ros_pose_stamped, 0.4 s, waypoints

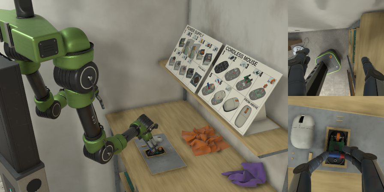R 568 -91 899, 31 -14 -94, -22 -97 7, 36, tips 0 -27 145, 12 24 146, -12 29 147. L 507 401 993, -9 6 -99, 83 -55 -10, 126, tips 0 75 145, 12 -74 147, -12 -74 147. Camera -437 -1147 1972, 60 66 -46, 73 -68 -3
right_pose: {position: {x: 0.5682, y: -0.0906, z: 0.8994}, orientation: {x: 0.979, y: -0.105, z: 0.166, w: 0.054}}
right_gripper: {position: 0.0362}
right_thumb: {thumb_x: 0.0000, thumb_y: -0.0271, thumb_z: 0.1451}
right_index: {index_x: 0.0115, index_y: 0.0238, index_z: 0.1459}
right_middle: {middle_x: -0.0115, middle_y: 0.0287, middle_z: 0.1465}
left_pose: {position: {x: 0.5065, y: 0.4005, z: 0.9928}, orientation: {x: -0.881, y: -0.470, z: 0.024, w: 0.046}}
left_gripper: {position: 0.1261}
left_thumb: {thumb_x: 0.0000, thumb_y: 0.0752, thumb_z: 0.1454}
left_index: {index_x: 0.0115, index_y: -0.0741, index_z: 0.1465}
left_middle: {middle_x: -0.0115, middle_y: -0.0741, middle_z: 0.1465}

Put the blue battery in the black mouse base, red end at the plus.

right_pose: {position: {x: 0.5695, y: -0.0901, z: 0.8902}, orientation: {x: 0.979, y: -0.104, z: 0.163, w: 0.057}}
right_gripper: {position: 0.0214}
right_thumb: {thumb_x: 0.0000, thumb_y: -0.0237, thumb_z: 0.1445}
right_index: {index_x: 0.0115, index_y: 0.0240, index_z: 0.1459}
right_middle: {middle_x: -0.0115, middle_y: 0.0242, middle_z: 0.1456}
left_pose: {position: {x: 0.5065, y: 0.4005, z: 0.9928}, orientation: {x: -0.881, y: -0.470, z: 0.024, w: 0.047}}
